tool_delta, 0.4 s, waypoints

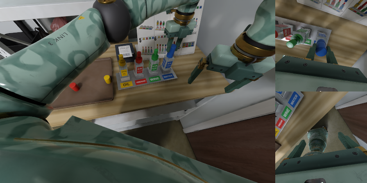R 244 257 178, 0 100 -1, 95 0 -31, 110. L 177 296 426, 1 100 0, 97 -1 23, 32. Base. Head 18 60. Camera 458, 0 87 50, 100 0 0

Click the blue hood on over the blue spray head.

R501500500500501500500 L501501494500500500468 B500500500
